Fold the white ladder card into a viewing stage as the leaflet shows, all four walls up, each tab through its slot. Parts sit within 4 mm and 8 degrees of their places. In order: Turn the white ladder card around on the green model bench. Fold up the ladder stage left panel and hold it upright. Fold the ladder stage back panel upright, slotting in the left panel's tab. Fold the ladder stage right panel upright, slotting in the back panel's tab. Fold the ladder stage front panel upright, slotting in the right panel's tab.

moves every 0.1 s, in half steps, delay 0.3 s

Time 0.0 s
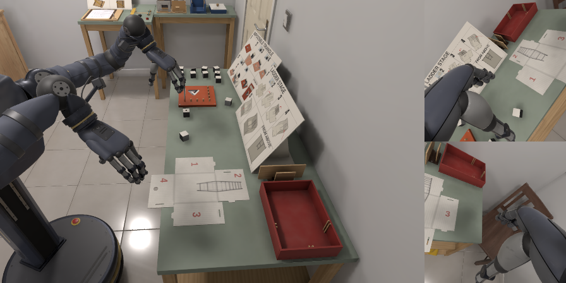C542 R447622365500600500594500466096t515488623i521606624m504606625r487607622l472604602e385595306 L460625469500600500406500534096t515512623i521394624m504394625r487393622l472396602e398627525

hold
Lt507496501i500497499m500499500
Lt537473501i501491496m500491499r500496499
Lt558443487i503475486m500478495r498487495l497496497
Lt550419467i505470479m500461483r496472485l494491493
Lt509413453i505473478m500465479r496470480l490484486
Lt485439464i503484485l491484485
Lt480469482i501495494m500492492l494492492
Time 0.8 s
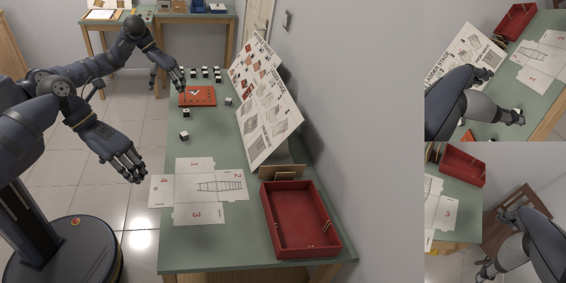C542 R447622365500600500594500466096t515488623i521606624m504606625r487607622l472604602e385595306 L460625469500600500406500534081t565474619i523378617m504377623r486384618l471394602e398627525

Li499500500m500499499
Lt495506506i493526520m500521515r500510509l499501501
Lt492521512i490559528m500575519r502552520l502524513
Lt482535511i493580520m502601484r505591497l511563506
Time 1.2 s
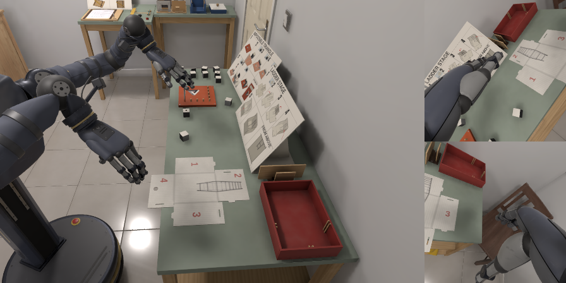C542 R447622365500600500594500466096t515488623i521606624m504606625r487607622l472604602e385595306 L460625469500600500406500534031t562400576i526360601m504348603r483358600l461381590e398627525

Lt471543500i497562506m502579454r506585458l515575477
Lt473537495m503533455r506546448l511550456
Lt481524493i500510498
Lt491510496i500504499m500501494l503501485
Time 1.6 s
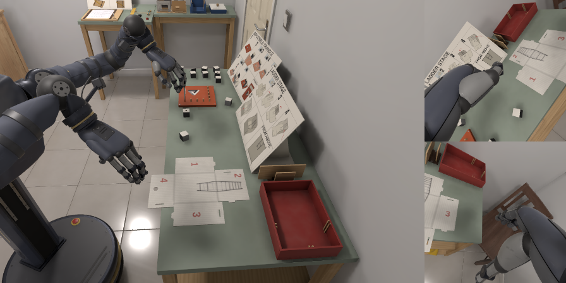C542 R448622365500600500594500466096t515488623i521606624m504606625r487607622l472604602e385595306 L460625469500600500406500534000t546424588i516428629m504441609r486435612l469429604e398627525

Lt497502498i501504499m500500498r500500497l501500496
Rt507504501i500503499m500501500 Lt498501499i501504499
Rt537527501i501509496m500509499r500504499
Rt558557487i503525486m500522495r499513495l497504497
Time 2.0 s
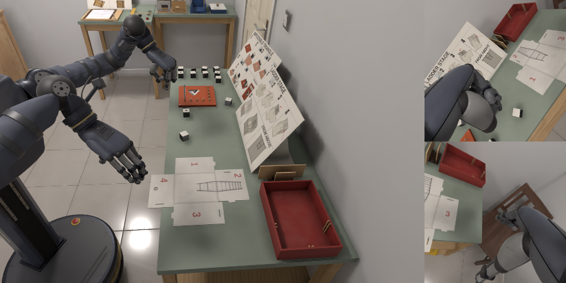C542 R447622365500600500594500466096t515488623i521606624m504606625r487607622l472604602e385595306 L460625469500600500406500534000t523455581i517448626m506457575r490460568l477461561e398627525

Rt550581467i505530479m500538482r497528485l494509493
Rt509587453i505527478m500535479r496531480l490516486 Li500501500
Rt485561464i503516485m501519487r496521484l491516485
Rt480531482i501505494m501506494l494508492
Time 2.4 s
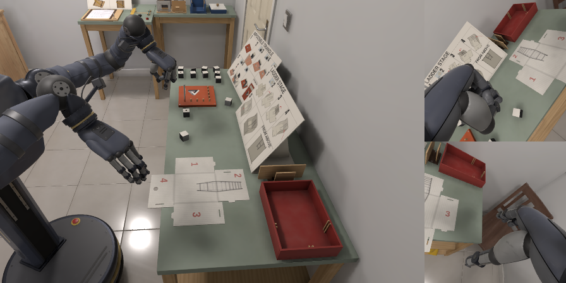C542 R447622365500600500594500466081t565526619i523622617m504623622r487616619l471605602e385595306 L460625469500600500406500534000t521455581i517451625m506456574r490460566l478461560e398627525

Ri499500500m500499501
Rt495494506i493474520m499479513r500489509l499499501
Rt492479512i490441528m499426515r503447521l502477513
Rt483465511i493420520m501401480r506409498l511437506
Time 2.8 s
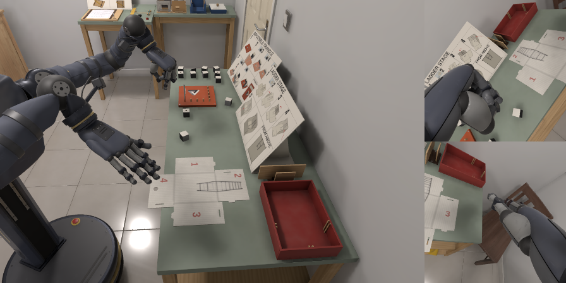C542 R447622365500600500594500466029t561600576i527640601m505650605r483642600l461619590e385595306 L460625469500600500406500534000t521455581i517452624m506456574r490460566l478461560e398627525

Rt471457500i497439506m503425457r507416458l515425477
Rt472463495m502469461r505454450l511450456
Rt481476493l507484464
Rt491490496i500497499m500498493l503499485
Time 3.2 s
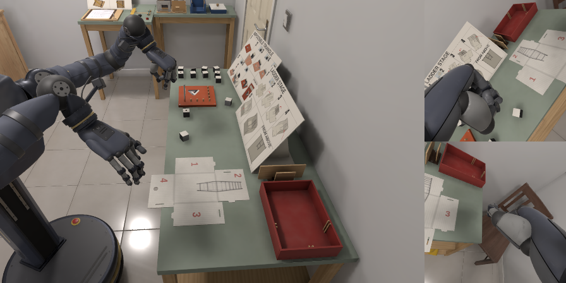C542 R447623365500600500594500466000t546576588i516572629m505558607r487565613l469571604e385595306 L460625469500600500406500534000t521455581i517452625m506456574r490460566l478461560e398627525

Rt498498498i500497499m500499494r500500495l501500496
Rt498499499i501494498 B504500506
B515500521
B528501539
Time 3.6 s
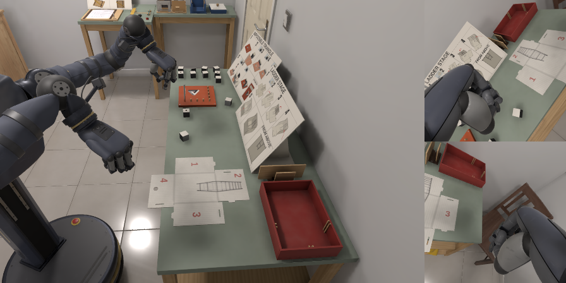C542 R447622365500600500594500466000t523545581i517553626m506544577r490540570l477539561e385595306 L460625469500600500406500534000t521455581i517452625m506456574r490460566l478461560e398627525

R510504502i500498500 L508504503 B537502551
B538502552
Ri499500500 B533501544
Ri500501500 B521501528
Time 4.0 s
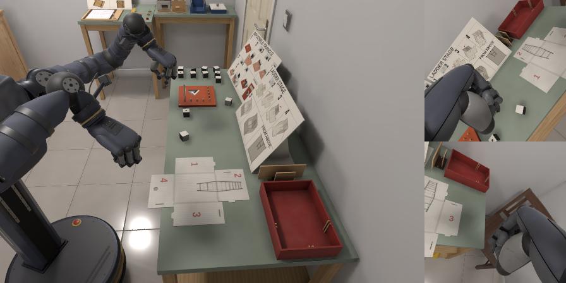C542 R457622373500600500596500474000t521545581i517548624m506543574r490540566l478539560e405595310 L462624477501600500404500526000t521455581i517452625m506456574r490460566l478461560e395627529

L491494495 B508500512
R491496495
L494496496
R499500498i500502501
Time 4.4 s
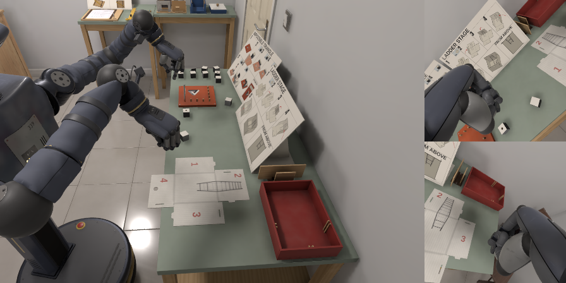C542 R474623386499600500599501485000t521544581i517547624m506543574r490540566l478539560e423595315 L466626491500600500401500515000t521455581i517452625m506456574r490460566l478461560e393627533

hold
hold
hold
hold
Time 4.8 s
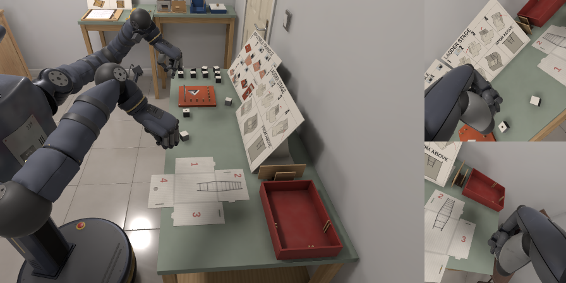C542 R473622385500600500599500485000t521544581i518547624m506543574r490540566l478539560e423595315 L465625490500600500401500515000t521455581i517452625m506456574r490460566l478461560e393627532

hold
hold
R510514502499498498500 L502514488498506496500
R519528505 L501528471496512491500e473506507
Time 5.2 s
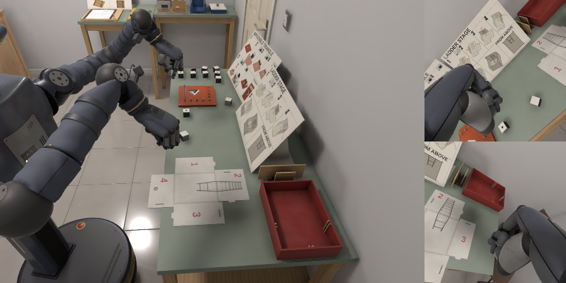C542 R473622385500600500599500485000t521544581i518548625m506543574r490540566l478539560e423595315 L465625490500600500401500515000t521455581i517452625m506456574r490460566l478461560e393627532

R529544507500498496500 L499542457493516488500e494552496
R538554508500496494500 L501554450492518486500e510588483
R548566511500496494500 L502564443492520486500e511598474
R552570511500496494500 L503568438493520488500
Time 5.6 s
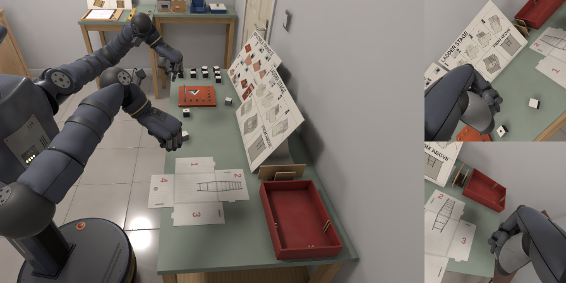C542 R476626386501600500599499486000t521544581i518548625m506543574r490540566l478539560e424599315 L465629486505600498402505521000t521455581i517452625m506456574r490460566l478461560e390632533

R550572510500498494500 L501568435493520488500
R550572510500498494500 L498568434492520486500
R551572509501496493500 L498570434492518486500
R551572509 L501570435492518486500
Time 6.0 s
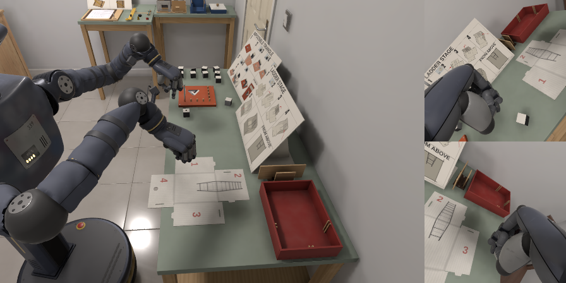C542 R486641388505600499599495489000t521544581i518548625m506543574r490540566l478539560e427607318 L466643472513599491408516535000t521455581i517452625m506456574r490460566l478461560e391651527

R551572507500496496500 L500568433492520486500
R551572507500496494500 L498568434492520486500
R551570507499496492500 L499568435492520486500
R549568508500496494500 L497568436492520486500
